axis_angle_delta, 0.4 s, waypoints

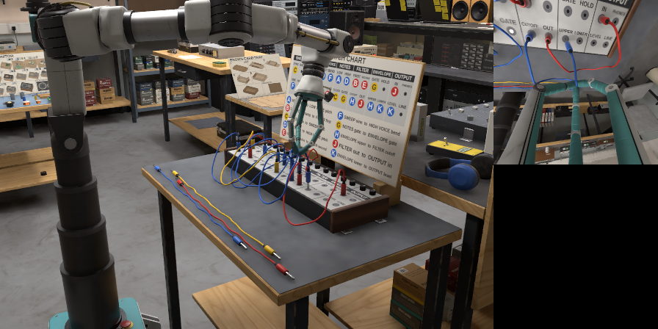R 579 -315 194, -33 -26 -91, -19 -92 33, 0, tips 0 -3 200, 6 5 201, -6 4 201. Base. Camera -19 -1448 607, 34 88 -34, 93 -37 -2

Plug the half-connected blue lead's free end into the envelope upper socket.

position: 0.4 0.7 -0.7; gripper: 1.5; thumb: 0.0 1.5 -0.6; index: -1.8 -1.2 -0.9; middle: 1.9 -1.2 -0.9
base: 0.0 0.0 0.0
